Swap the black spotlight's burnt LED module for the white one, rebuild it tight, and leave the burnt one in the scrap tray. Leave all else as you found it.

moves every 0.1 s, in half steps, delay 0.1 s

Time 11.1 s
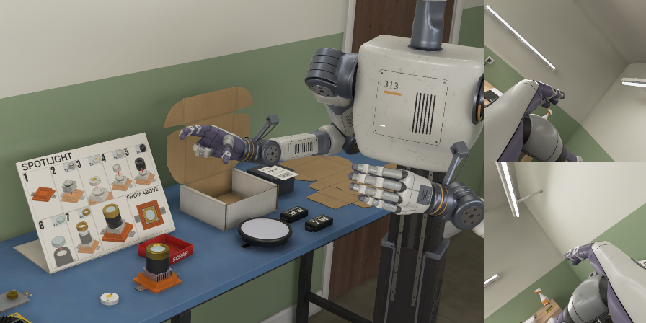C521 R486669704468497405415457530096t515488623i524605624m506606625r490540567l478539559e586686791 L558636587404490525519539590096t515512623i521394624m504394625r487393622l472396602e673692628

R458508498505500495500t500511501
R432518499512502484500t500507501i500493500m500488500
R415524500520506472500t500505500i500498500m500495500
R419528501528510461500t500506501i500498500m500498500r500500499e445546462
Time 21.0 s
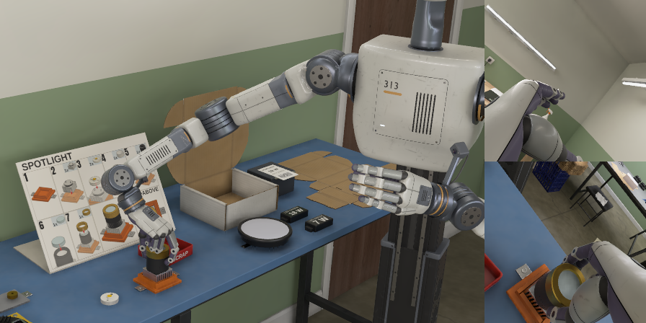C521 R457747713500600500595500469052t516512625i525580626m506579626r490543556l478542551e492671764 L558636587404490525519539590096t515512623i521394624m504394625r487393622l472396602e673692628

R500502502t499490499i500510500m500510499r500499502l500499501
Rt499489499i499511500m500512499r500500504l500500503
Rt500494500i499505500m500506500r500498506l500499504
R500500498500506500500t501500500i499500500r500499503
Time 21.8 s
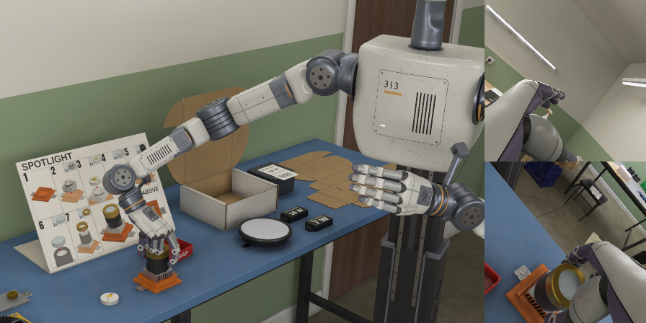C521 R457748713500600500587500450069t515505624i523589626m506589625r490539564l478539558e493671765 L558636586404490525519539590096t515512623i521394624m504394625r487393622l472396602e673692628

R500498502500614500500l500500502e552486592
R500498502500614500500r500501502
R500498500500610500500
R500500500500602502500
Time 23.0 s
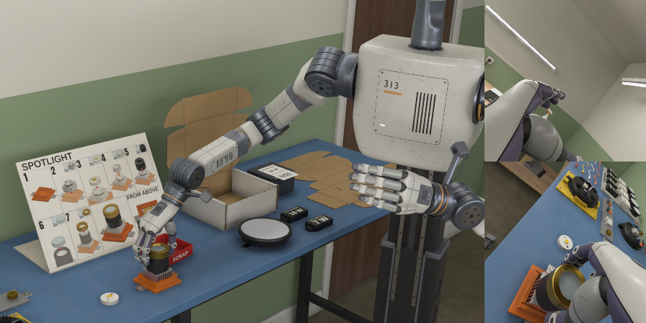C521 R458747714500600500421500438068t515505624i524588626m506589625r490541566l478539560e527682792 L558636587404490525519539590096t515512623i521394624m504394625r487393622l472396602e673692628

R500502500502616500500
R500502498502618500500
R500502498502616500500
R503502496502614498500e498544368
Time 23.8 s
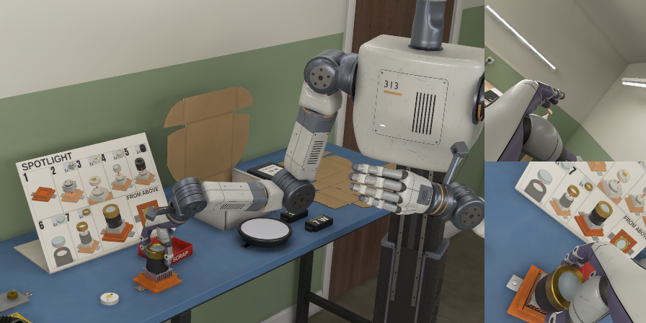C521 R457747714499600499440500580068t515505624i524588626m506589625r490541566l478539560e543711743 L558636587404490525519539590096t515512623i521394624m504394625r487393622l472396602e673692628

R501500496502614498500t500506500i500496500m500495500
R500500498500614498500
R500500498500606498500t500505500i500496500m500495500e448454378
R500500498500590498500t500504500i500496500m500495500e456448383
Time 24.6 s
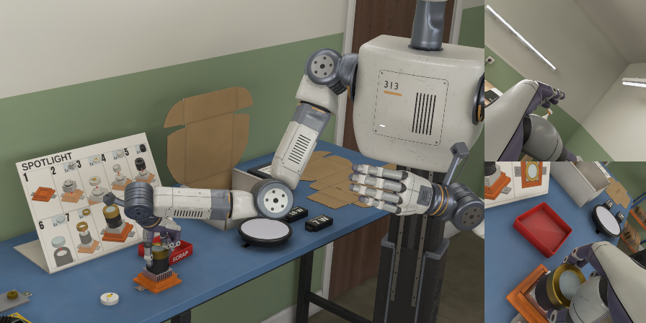C521 R457747714500600500548500588055t515510624i524580626m506579625r490541566l478539560e527701703 L558636587404490525519539590096t515512623i521394624m504394625r487393622l472396602e673692628

Rt501522498i499492499m500492498r500500497
R500500500500490500500t502524496i499490498m500489497l501501497
R500500500500462500500r500500497l501500497
R500500500500438500500t501523496i499487499m500487497r500500497
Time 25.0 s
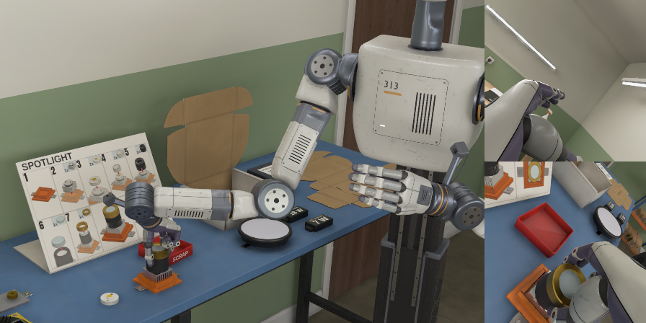C521 R457747714500600500543500590051t515514624i523580625m506579625r490541564l479539557e528701703 L558636587404490525519539590096t515512623i521394624m504394625r487393622l472396602e673692628

R500500502500424500500i499487499l500500498
R500502502500418502500r500500497l500500498
R498502500500406502500
R498502500500398500500r500501497l500501498e562534593
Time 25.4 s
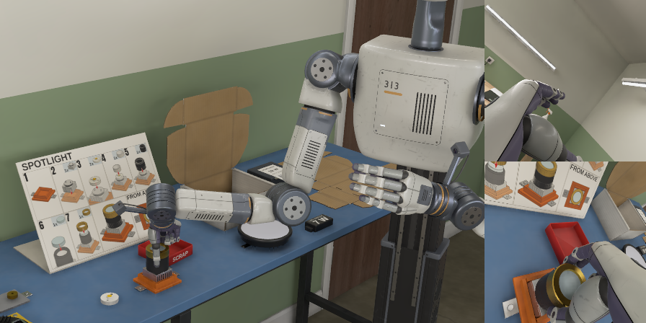C521 R457747714500600500499500600050t515514624i523580625m506579625r490540561l479539555e538707711 L558636587404490525519539590096t515512623i521394624m504394625r487393622l472396602e673692628

R498500502500390500500e549528628
R498500502500386500500r500501497l500501498e527516667
R498500500498382500500
R498500500498384500500e508480661
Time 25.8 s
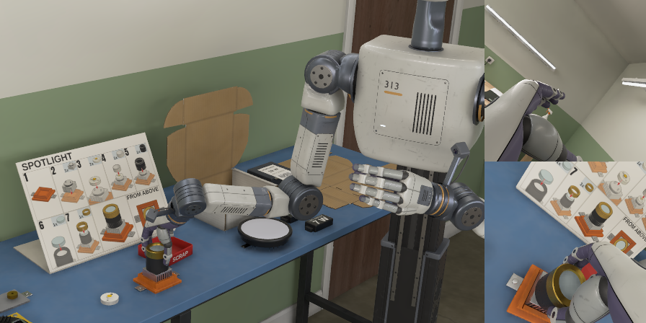C521 R457747714500600501425499566050t515514624i523580625m506578625r490541558l478540553e547713735 L558636587404490525519539590096t515512623i521394624m504394625r487393622l472396602e673692628

R498500500498384500500r500501499l500501499
R498500500498384500500
R498500500498386500500e456428647
R498500500498394500500
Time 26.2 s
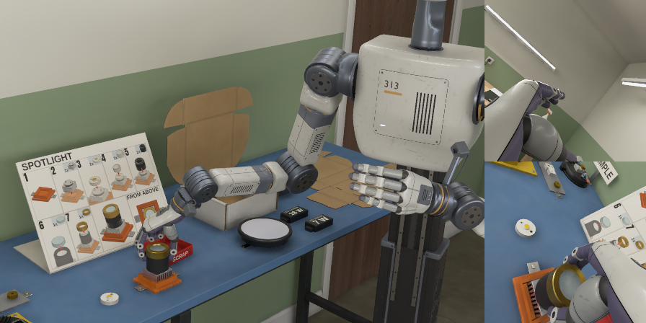C521 R457747714500600501400500491050t515514624i523580625m506579625r490542556l478541551e547706766 L558636587404490525519539590096t515512623i521394624m504394625r487393622l472396602e673692628

R500500500498404500500
R500500500498414500500
R500500500498418500500
R500500500498422498500
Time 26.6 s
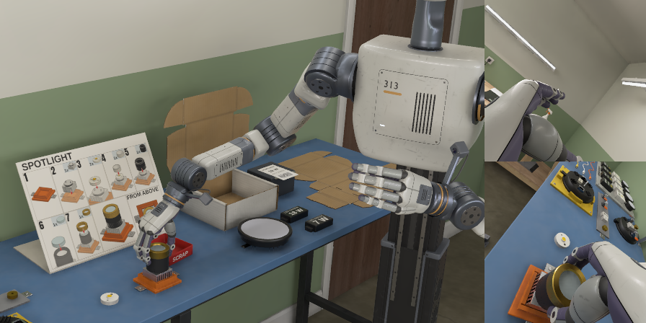C521 R457747714500600501427500432050t515514624i523580625m506579625r490542556l478542551e532688788 L558636587404490525519539590096t515512623i521394624m504394625r487393622l472396602e673692628

R500500500500422498500e408408520
R500500500500424500500t500524495r499501499
R500500500500422500500
R500500500498418500500
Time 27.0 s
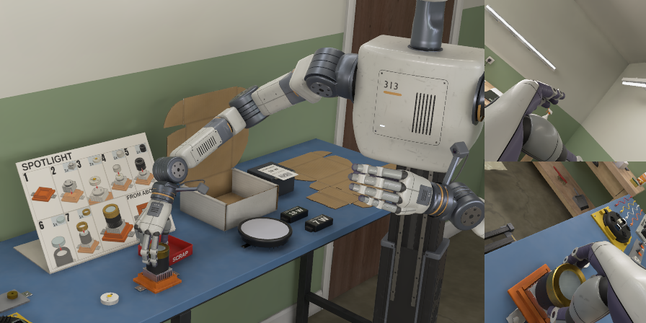C521 R457747714500600501472501404050t515514624i523580626m506579625r490543556l478542551e515670793 L558636587404490525519539590096t515512623i521394624m504394625r487393622l472396602e673693628

R502500498498412498500
R502500498498404498500
R500500498500394500500
R500500498500386500500
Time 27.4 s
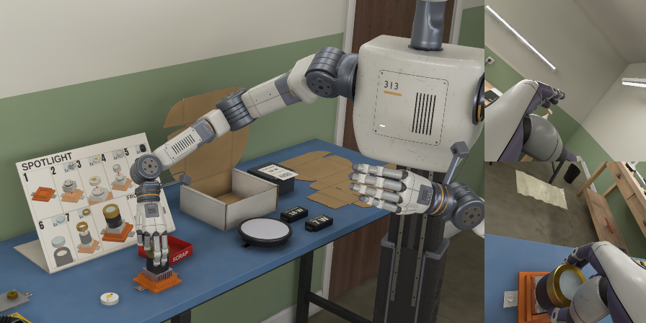C521 R457747714500600500533500406050t514514624i523579626m506579625r490543556l478542551e506670785 L558636587404490525519539590096t515512623i521394624m504394625r487393622l472396602e672693628

R502500498500384500500
R500500500500390500500t501515498i500493499m500493498
R500500500500406500500t500503500i500499500m500499500
R500500500500430500500t500498500i500502500m500502500
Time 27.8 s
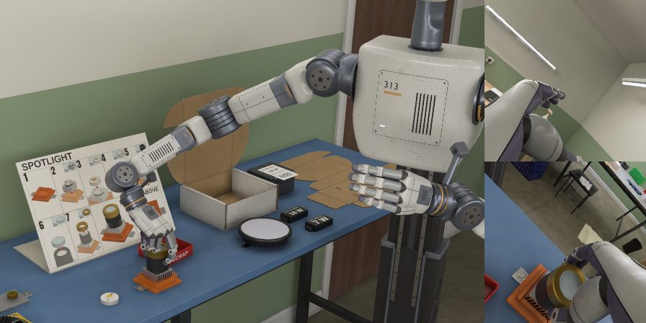C521 R457747714500600500589500455051t514513624i524580625m506579625r490543556l478542551e494671768 L558636587404490525519539590096t515512623i521394624m504394625r487393622l472396602e672693628

R500500500502464500500t499496500i500504500m500504500
R500500500t500493500i500508500m500508500r500499501l500499501
Rt500492500i500509500m500509500r500499502l500499504
Rt501495500i500505500m501506500r500498506l500499503
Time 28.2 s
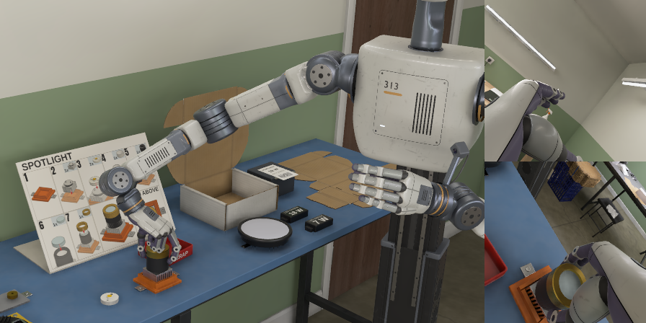C521 R457747714500600500597500477062t514508624i524586626m506585625r490542556l478541552e491671761 L558636587404490525519539590096t515512623i521394624m504394625r487393622l472396602e672693628

R500500500500502500500i500501500r500499504l501499506
R500500500500524500500t501500500r501498504l501499504
R500500500500556500500r500498503l500500503
R500500500500586500500r500499503l500500502
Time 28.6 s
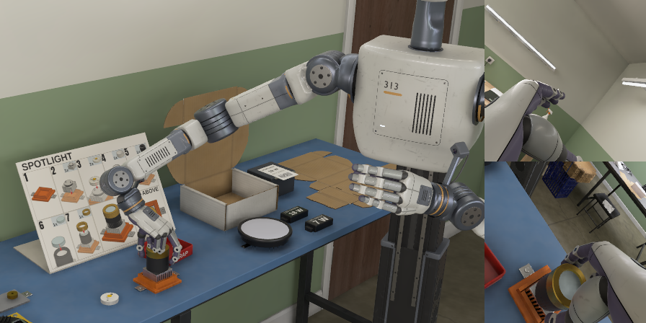C521 R457747714500600501594500467069t515505624i524589626m507589625r490540562l478540557e492671762 L558636586404490525519539590096t515512623i521394624m504394625r487393622l472396602e672693628

R502500502498604500500t500501500
R502500502498614500500r500500502
R500498502500618500500r500500502e562490591
R498498500500612502500l501499501
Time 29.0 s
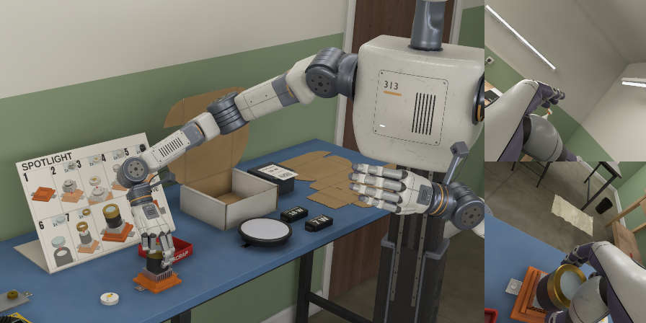C521 R458748714501600500549500413069t515505624i524589626m507589625r490539565l478540559e500671777 L558636587404490525519540590096t515512623i521394624m504394625r487393622l472396602e673693628

R498498500500606502500r500501501
R500500500500598502500
R502500500500590502500e555512538
R502500498498584502500e576556519
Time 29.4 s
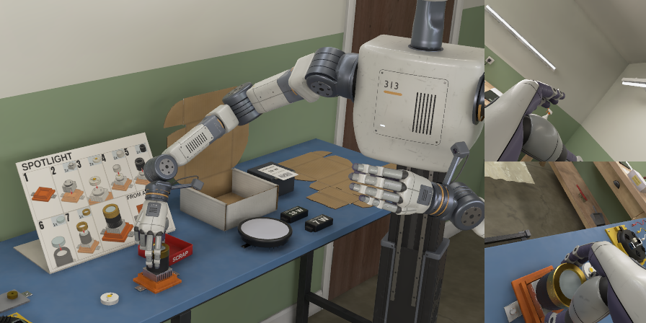C521 R457747714500600501480501402069t515505624i524589626m507589625r490540566l479539560e510668791 L558636587404490525519539590096t515512623i521394624m504394625r487393622l472396602e673692628

R500500498498586500500e593586499
R498498498500590500500
R498498500500596500500
R498500500502604502500
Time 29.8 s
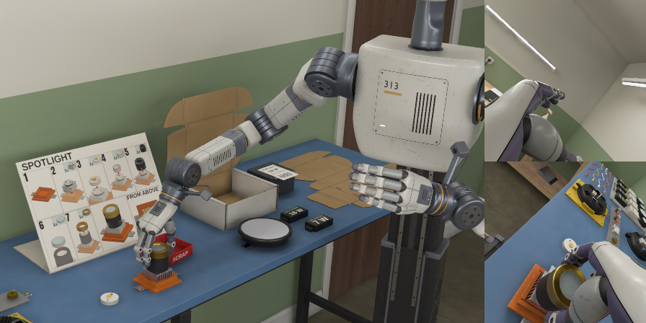C521 R458747714501600500428501430069t515505624i524589626m507589625r490540566l479539560e526682792 L558636587404490525519539590096t515512623i521394624m504394625r487393622l472396602e673692628

R500502500502614500500
R500502498502618500500
R502502498502618500500e547578351
R503502496502616498500e510550370
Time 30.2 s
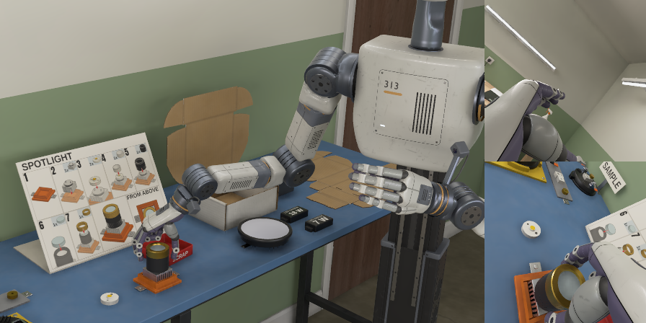C521 R457747714500600499400500500069t515505624i524589626m507589625r490540566l479539560e545704771 L558636587404490525519539590096t515512623i521394624m504394625r487393622l472396602e672693628

R503502496502616498500e480530382
R500502498502616498500e461516388
R500502498502616498500
R500500498502616498500e453496372
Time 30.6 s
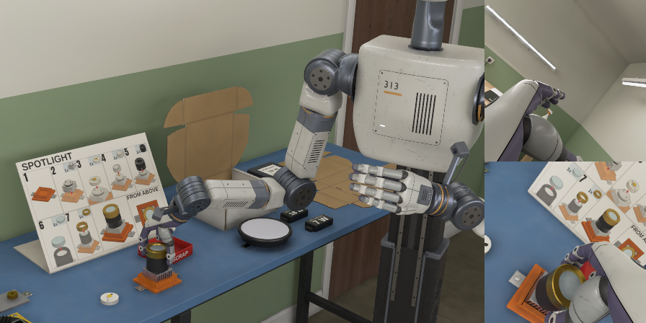C521 R457747714500600499431500572069t515505624i524589626m507589625r490540566l479539560e544711747 L558636587404490525519539590096t515512623i521394624m504394625r487393622l472396602e672693628

R501500496502616498500t500506500i500496500m500495500
R500500498502616498500
R500500498500612498500i500496500m500495500e447462374
R500500498501600496500t500505500i500496500m500495500e453452372
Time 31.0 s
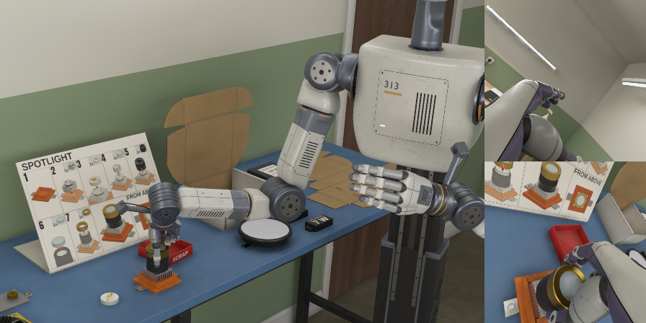C521 R457747714499600500504500600060t515510624i524585626m507585625r490540566l479539560e535709722 L558636587404490525519539590096t515512623i521394624m504394625r487393622l472396602e672693628

R503500496501576496500t500499500i500496500m500495500e462450396
R503500496500542498500t500499500i500496500m500495500
R502500498i500495500m500498500
Ri500495500m499500500
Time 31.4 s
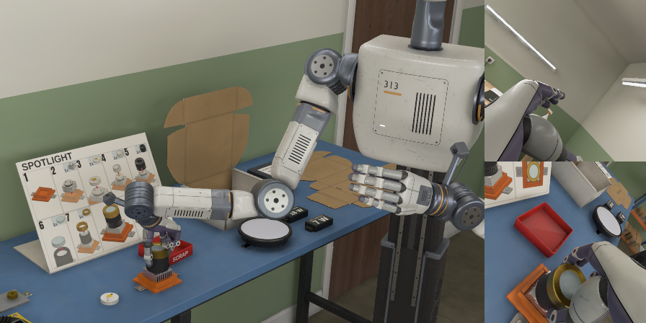C521 R457747714500600500547500588056t515510624i524581626m507581625r490540566l479539560e528700703 L558636586404490525519539590096t515512623i521394624m504394625r487393622l472396602e673692628

Rt500503500i500499500m500499500
Rt501512499i500496499m500495499r500500498l500501498
R498500498500480500500t501521498i499492499m500490498r500500497l501500497
R500500500500452500500t501524497i499489498m500488497
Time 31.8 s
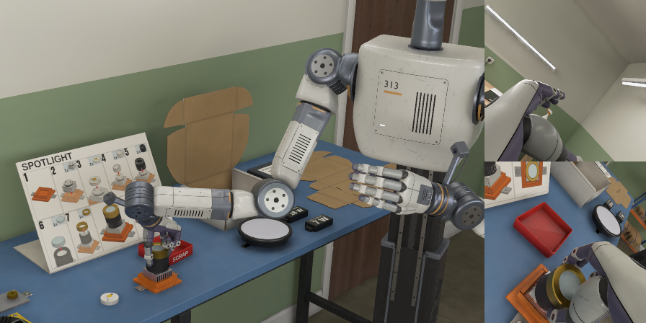C521 R457747714500600500546500589053t515512624i524580625m506580625r490540565l479539559e528700703 L558636587404490525519539590096t515512623i521394624m504394625r487393622l472396602e673692628

R500500500500430500500t501521497i499488498r500500497l501500497
R500500502500422500500t501522496i499486498m500486497r500500497
R500500500500414500500l500500497
R500502500500402500500r500500497l500500498
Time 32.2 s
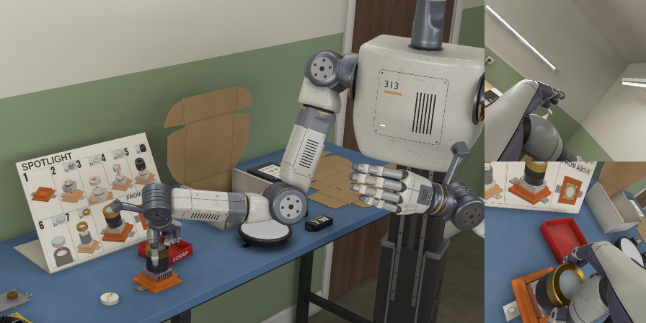C521 R457747714500600500501500600051t516513624i524579625m506579625r490540561l479539556e536706709 L558636587404490525519539590096t515512623i521394624m504394625r487393622l472396602e673692628

R500500500500394502500
R498500502500388502500t500523496r500501497l500501498e541524645
R496498501500386502500e502504702
R498500500500384500500e488480708
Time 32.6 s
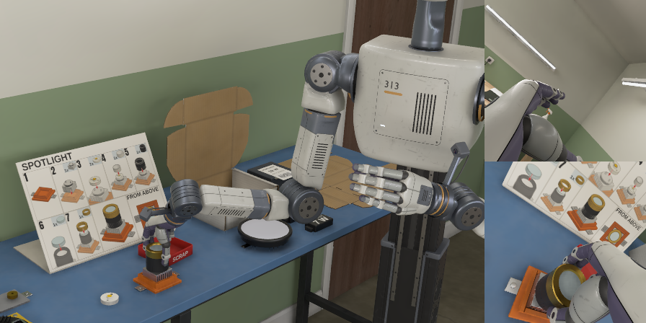C521 R457747714500600500433499574051t515513624i524579625m506579625r490540558l479540553e547712729 L558636587404490525519539590096t515512623i521394624m504394625r487393622l472396602e673692628

R500502500498384498500t501524496m500488497r500501499l500501498
R500500500498384500500
R500500500498384500500
R500500500498388500500r499501499l500501499
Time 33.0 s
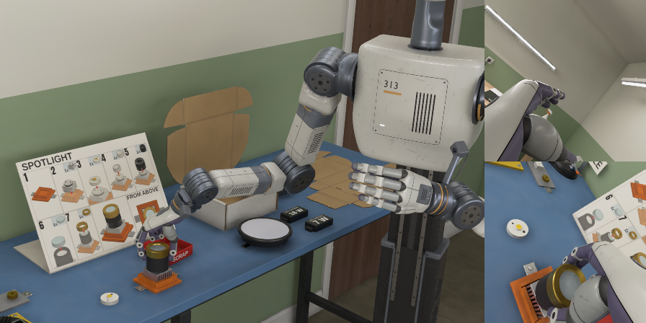C521 R457747714500600501400500503051t515513624i524578625m506579625r490541557l478541551e545706765 L558636587404490525519540590096t515512623i521394624m504394625r487393622l472396602e673692628

R500500500498398500500
R498500502498410500500
R498500502498418500500r500501499
R498500502500420498500
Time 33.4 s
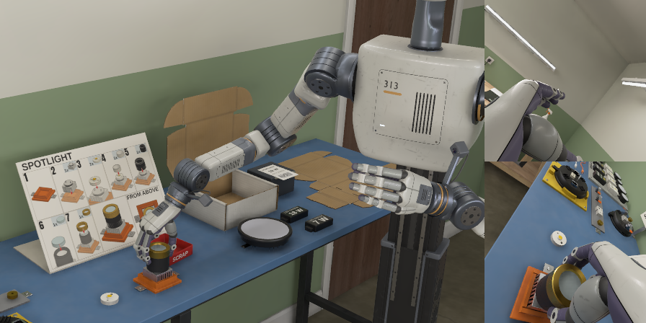C521 R458747713500600500421500438051t515513624i524578625m506579625r490542556l478542551e533688788 L558636587404490525519540590096t515512623i521394624m504394625r487393622l472396602e673692628

R500500502500422498500
R497502504500426498500e413408504
R497502504500426500500
R497500504500424500500
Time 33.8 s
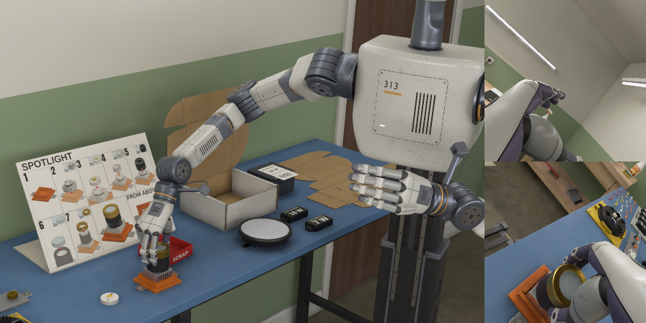C521 R458747714500600501464501407051t514513624i524578625m506579625r490543556l478542550e513667794 L558636587404490525519539590096t515512623i521394624m504394625r487393622l472396602e673692628

R498500502498418500500
R498500500498410498500
R500500500500400498500
R500500500500392500500
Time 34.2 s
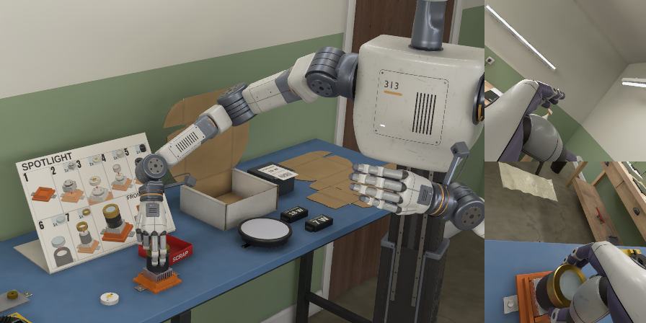C521 R458747714500600500513500401051t514513624i524578625m506579625r490543556l478542550e506667788 L558636587404490525519539590096t515512623i521394624m504394625r487393622l472396602e673692628

R500500500500386500500t504524496
R500500500500384500500t503523496i498488498
R500500500500394500500t501511499i499495499m500494499
R500500500500412500500t499500500i500501500m500501500
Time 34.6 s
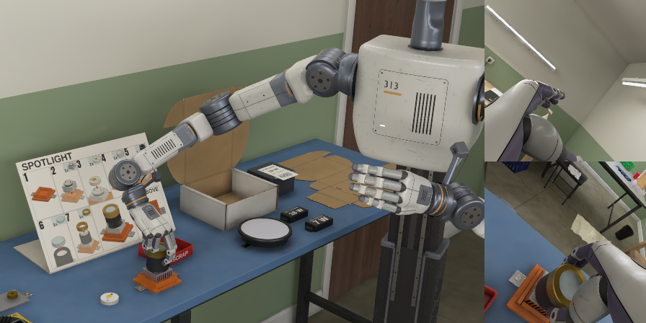C521 R457747714500600500584500445051t516513624i524578625m506578625r490543556l478542550e495669771 L558636587404490525519539590096t515512623i521394624m504394625r487393622l472396602e672693628

R500500500500442498500t498498500i500502500m500503500
R500500500500474498500t498496500i500504500m500504500
R500500500500492500500t499492500i500509500m500509500r500499502l500499502
Ri500508500r500499503l500499503
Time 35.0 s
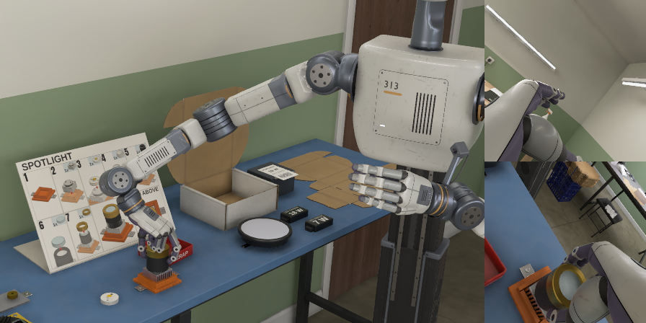C521 R457747714501600500597499477058t514509624i524582625m506582625r490543556l478542550e491670762 L558636587404490525519539590096t515512623i521394624m504394625r487393622l472396602e673692628

Rt500496500i500505500m500505500r500498508l501498506
R500500500500508500500t501500500r500499506l501499504
R500500500500536500500
R500500502500566500500r500500502l501499503
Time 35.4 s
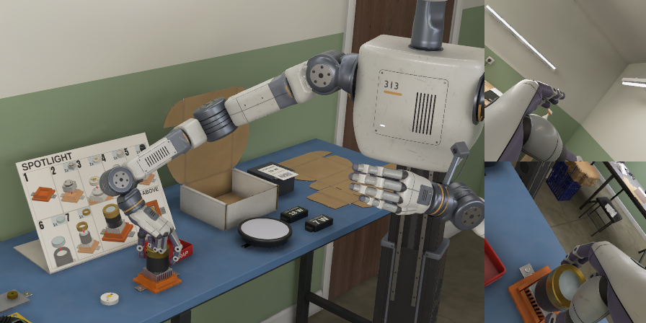C521 R458747713500600500596500473069t515504624i524588625m506588625r490541563l478540556e491670762 L558636587404490525519539590096t515512623i521394624m504394625r487393622l472396602e673692628

R499500504500592500500r500500502
R500498502500608500500r500500502e538482588
R500498502500614500500r500500502l500500502
R500498500500614500500
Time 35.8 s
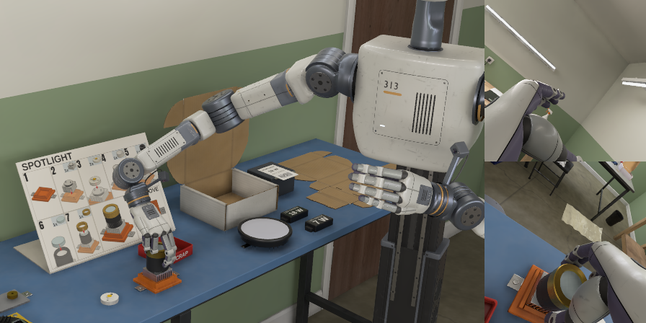C521 R457747714500600501560501420069t515505624i524588625m506588625r490541565l479539558e496668775 L558636587404490525519539590096t515512623i521394624m504394625r487393622l472396602e673692628

R500498500500608502500
R498498500500602502500
R498500502498590502500e526466546
R500500500498580502500e524478534
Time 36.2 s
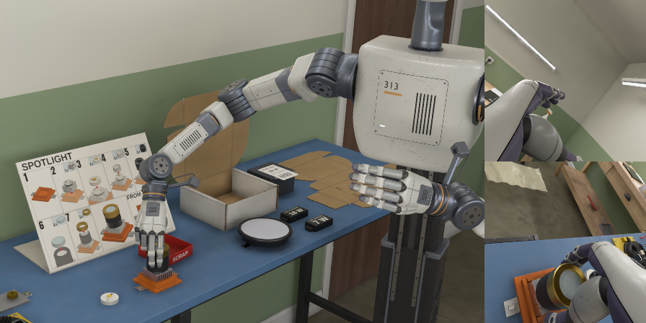C521 R457747714500600501492501400069t515505624i524588625m506588625r490540566l479539560e506665790 L558636587404490525519539590096t515512623i521394624m504394625r487393622l472396602e672693628

R502500498498570500500e543520524
R503500496498572500500e569564513
R500500500500576500500
R498498500500580502500
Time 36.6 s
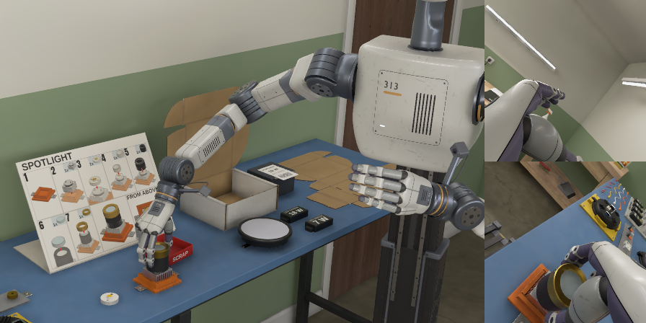C521 R458747714501600500444500417069t515505624i524588625m506588625r490540566l479539560e515667795 L558636587404490525519539590096t515512623i521394624m504394625r487393622l472396602e672693628

R498500500502588502500
R498500500502602500500
R498500500502612500500
R500502500502616500500
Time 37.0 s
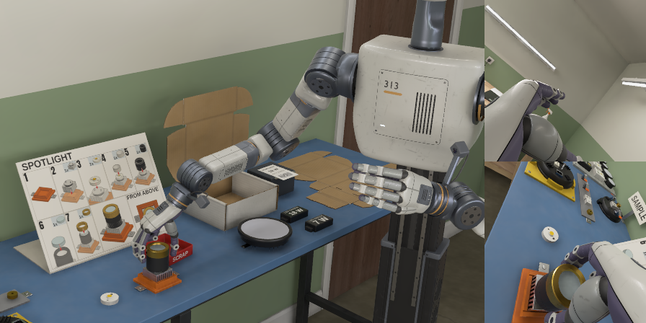C521 R457747714500600500406500467069t515505624i524588625m506588625r490540566l479539560e534691786 L558636587404490525519539590096t515512623i521394624m504394625r487393622l472396602e673692628

R502502498502616500500
R502502498502614500500e518560353
R500502498502616498500
R500502498502616498500e465518376
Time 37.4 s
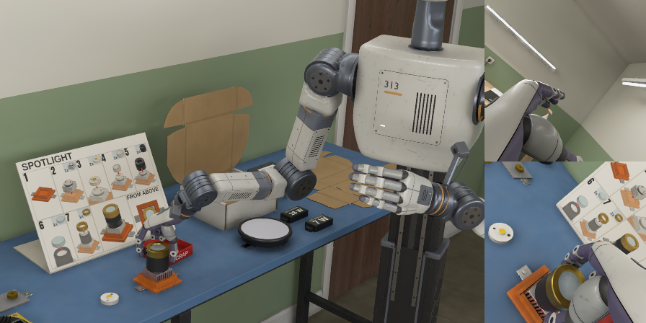C521 R457747714500600499411500545069t515505624i524588625m506588625r490540566l479539560e545709759 L558636587404490525519539590096t515512623i521394624m504394625r487393622l472396602e672693628

R500502498502616498500e451504388
R498500500502616498500
R500500498502616498500t500505500i500495500m500495500
R500500498502614498500e451470370
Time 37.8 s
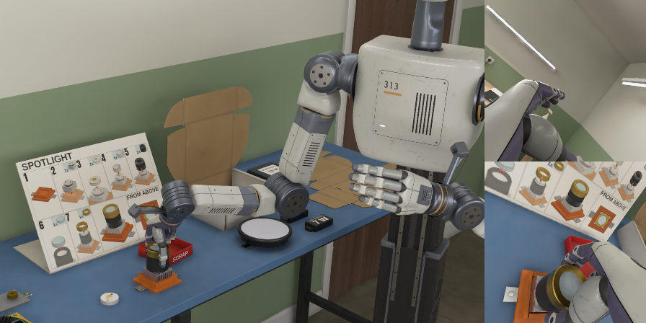C521 R457747714499600499471501596068t515505624i524588625m506588625r490540566l479539560e538711734 L558636587404490525519539590096t515512623i521394624m504394625r487393622l472396602e672693628

R500500498502608498500t500505500i500495500m500495500e457458361
R500500498500596498500t500504500i500495500m500495500e460448367
R503502496500568498500t500504500i500495500m500495500e467454405
R502502498500532498500t500504500i500495500m500495500
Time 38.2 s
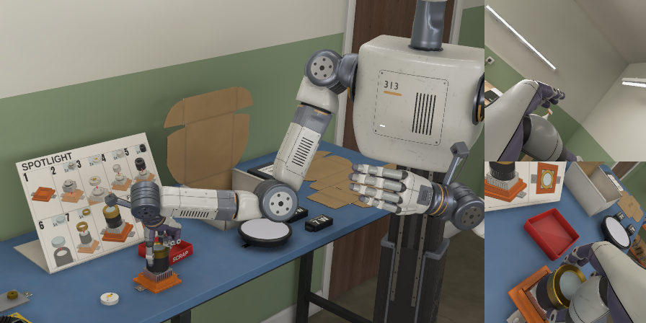C521 R457747714499600500534500594058t515510624i524583625m506583625r490540566l479539560e530703708 L558636587404490525519539590096t515512623i521394624m504394625r487393622l472396602e672693628

Rt500504500i500499500m501500500
Ri500498500m500498500
R500500500500500500500t501513499i499494500m500494499r500500498l500500498
R500500500500496500500t501522497i499490499m500490498r500500497
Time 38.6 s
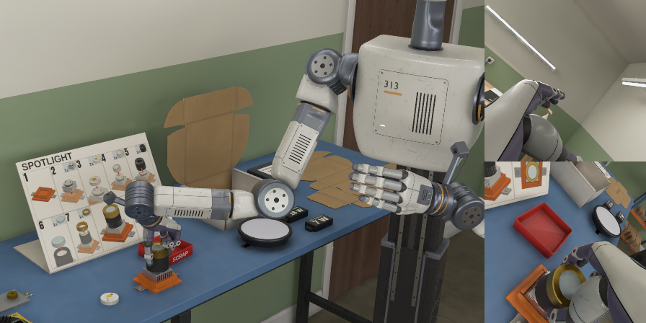C521 R457747714500600500547500588054t515512625i524581625m506580626r490540566l479539560e528700702 L558636587404490525519539590096t515512623i521394624m504394625r487393622l472396602e673692628

R500500500500472500500t501524496i499489499m500489497l501500497
R500500500500444500500t501525495i499487498m500488497r500500497l501501497
R500500500500426500500r500500497
R500500502500420500500l501500498
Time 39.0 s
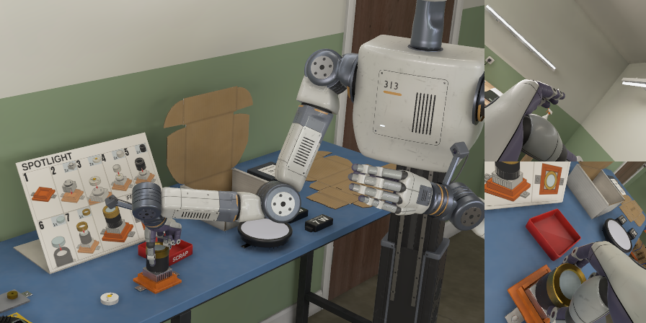C521 R457747714500600500524500597050t516514624i524580625m506579625r490540562l479540556e531703705 L558636587404490525519539590096t515512623i521394624m504394625r487393622l472396602e673692628

R500502502500410500500r500500497l500500498
R498502502500400500500
R498500502500392500500m500488497r500501497l500500498e558532609
R496498501500386502500e532520666
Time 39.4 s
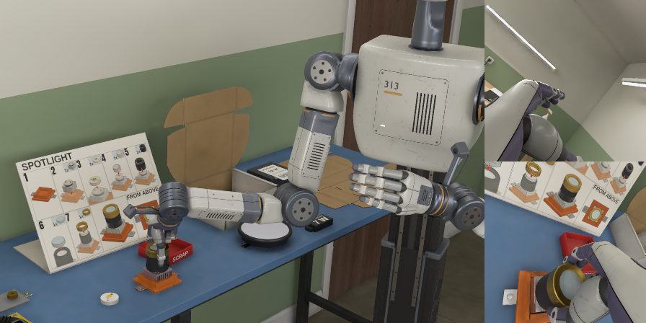C521 R457747714500600500470500596050t515514624i524579625m506579625r490540560l479540554e543710717 L558636587404490525519539590096t515512623i521394624m504394625r487393622l472396602e673692628

R496498501498384502500r500501498l500501498e497496712
R500500502498384500500
R500502502498384498500r499501498
R498500500498384500500
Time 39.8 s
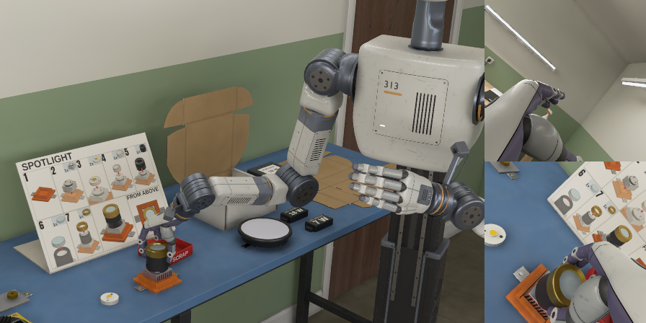C521 R457747714500600500407500537050t515514624i524579625m506578625r490541557l479541552e546710752 L558636587404490525519540590096t515512623i521394624m504394625r487393622l472396602e673692628

R498500500500386500500l500501499
R500500500498390500500e441408635
R500500500498400500500
R498500500498410500500
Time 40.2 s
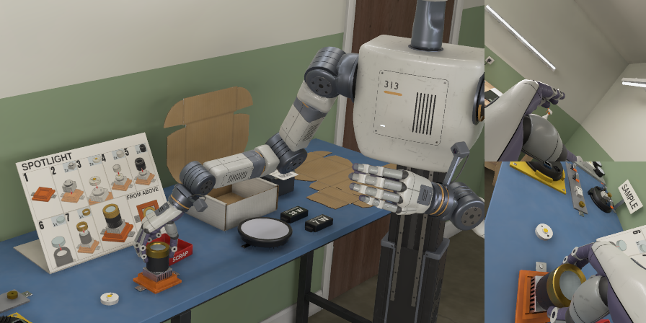C521 R458747714500600501408500461050t515514624i524580625m506579625r490542556l478542551e540698780 L558636587404490525519539590096t515512623i521394624m504394625r487393622l472396602e673692628

R498500500498418498500
R500500500498420498500
R500500502500422498500e402390523
R498500502500426500500
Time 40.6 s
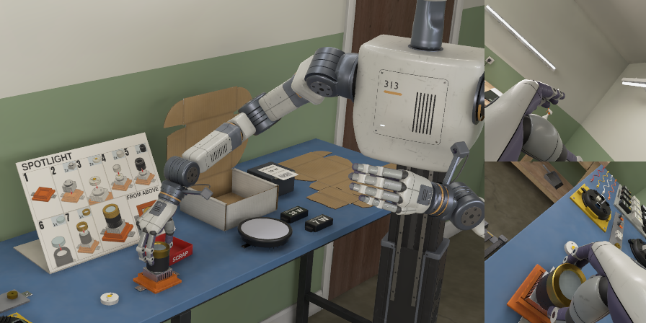C521 R458747714500600500445500417050t515514624i524580625m506579625r490542556l478542551e521675794 L558636587404490525519539590096t515512623i521394624m504394625r487393622l472396602e673692628

R498500502500426500500
R500500502500422500500
R500500500498414498500
R502500498498408498500
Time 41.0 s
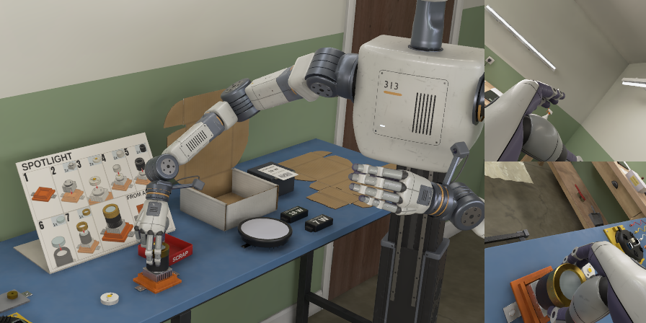C521 R457747714499600501494501400050t515514624i524580625m506579625r490542556l478542551e509665792 L558636587404490525519539590096t515512623i521394624m504394625r487393622l472396602e672693628

R502500498500398498500
R502500498500390500500
R500500500500384500500
R500500500500384500500
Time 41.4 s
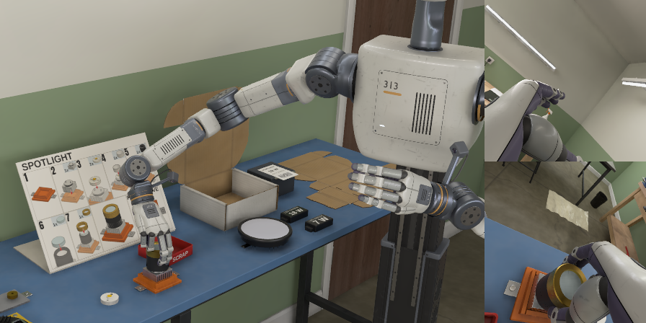C521 R457747714500600500560500420050t514514624i524579625m506579625r490542556l478542551e499668779 L558636587404490525519539590096t515512623i521394624m504394625r487393622l472396602e672693628

R500500500500398500500
R500498500500420500500e468500437
R500494500500452500500
R500490500
